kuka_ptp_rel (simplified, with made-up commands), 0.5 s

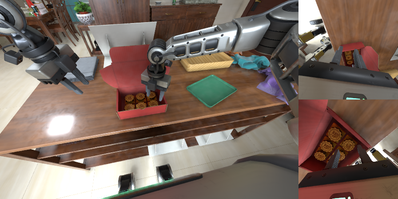R joints 101 31 -110 105 -84 74 -71, 421 -104 85, 1 0 -100, -62 -79 -1, 55. L joints 91 51 -76 112 -84 92 -50, 421 169 197, 8 -18 -98, 92 -36 14, 34. Torso joints 391. Base. Head -12 50. Camera 115 -15 439, 63 -13 -77, -20 -98 0

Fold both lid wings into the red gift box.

R: PTP_REL {A1 9.04, A2 16.01, A3 2.12, A4 5.48, A5 4.63, A6 3.14, A7 12.25}
R: GRIP(41.4)
L: PTP_REL {A1 0.18, A2 -0.40, A3 -0.10, A4 -0.24, A5 -0.20, A6 0.16, A7 0.63}
